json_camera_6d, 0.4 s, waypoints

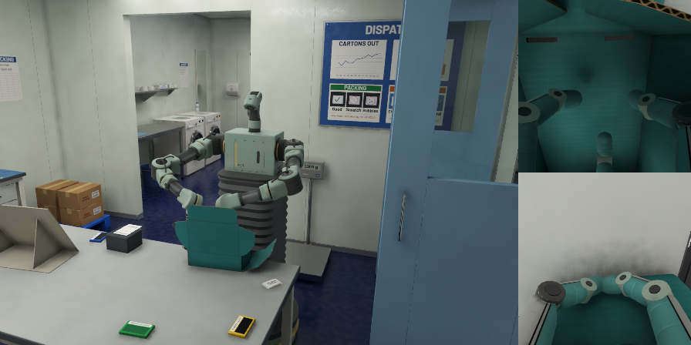R -290 354 1705, -2 97 26, 74 -16 65, 3, tips 0 -8 145, 6 1 141, -13 10 144. L -139 359 1653, -2 97 26, 30 25 -92, 56, tips 0 36 147, 31 -18 146, -31 -18 147. Base. Camera 1619, 1 -97 -26
{"right": {"position": [-0.290, 0.354, 1.705], "rotation": [-0.668, -0.205, 0.716, 0.744, -0.161, 0.648], "gripper": 0.003, "thumb": [0.000, -0.008, 0.145], "index": [0.006, 0.001, 0.141], "middle": [-0.013, 0.010, 0.144]}, "left": {"position": [-0.139, 0.359, 1.653], "rotation": [0.955, -0.062, 0.289, 0.295, 0.253, -0.921], "gripper": 0.056, "thumb": [0.000, 0.036, 0.147], "index": [0.031, -0.018, 0.146], "middle": [-0.031, -0.018, 0.147]}, "base": [0.000, 0.000, 0.000]}

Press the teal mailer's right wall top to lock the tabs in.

{"right": {"position": [-0.295, 0.356, 1.703], "rotation": [-0.667, -0.201, 0.717, 0.745, -0.169, 0.645], "gripper": 0.002, "thumb": [0.000, 0.008, 0.135], "index": [-0.010, -0.005, 0.131], "middle": [0.006, -0.004, 0.131]}, "left": {"position": [-0.144, 0.361, 1.653], "rotation": [0.956, -0.070, 0.285, 0.294, 0.253, -0.922], "gripper": 0.057, "thumb": [0.000, 0.036, 0.147], "index": [0.031, -0.018, 0.146], "middle": [-0.031, -0.018, 0.146]}, "base": [0.055, -0.043, 0.000]}
